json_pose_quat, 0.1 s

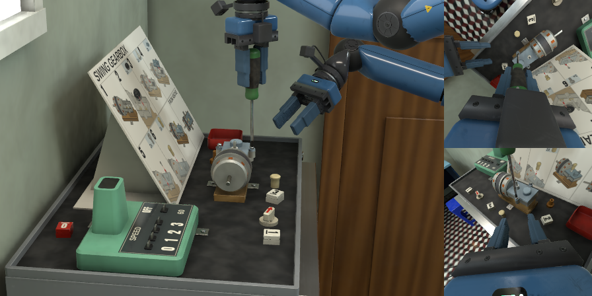R 556 -148 99, 53 65 -55, 78 -63 0, 42. L 626 -73 212, -4 2 -100, 71 71 -1, 30. Base. Camera 428 1333 596, 17 -92 -35, -98 -18 2
{"right": {"position": [0.556, -0.148, 0.099], "rotation": [0.205, -0.792, -0.381, -0.431], "gripper": 0.042}, "left": {"position": [0.626, -0.073, 0.212], "rotation": [0.023, -0.381, -0.924, -0.004], "gripper": 0.030}, "base": [0.000, 0.000, 0.000]}

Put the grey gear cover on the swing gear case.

{"right": {"position": [0.556, -0.149, 0.099]}, "left": {"position": [0.624, -0.073, 0.206], "rotation": [0.027, -0.538, -0.843, 0.001], "gripper": 0.000}}
